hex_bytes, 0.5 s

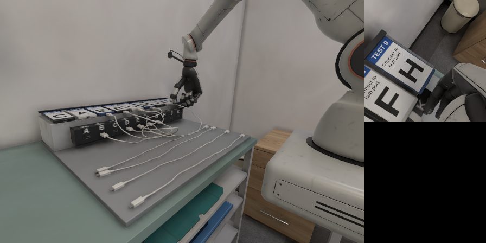R -22 157 828, -43 79 -44, 51 61 60, 5, tips 22 47 154, 25 84 155, 9 62 106, -14 58 93, -30 55 85. Base. Camera 254, 1 27 96, 100 -5 0

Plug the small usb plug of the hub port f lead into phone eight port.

7937FA6E9800800800F558168147FF8187E480B800800800800800800800800800800800800
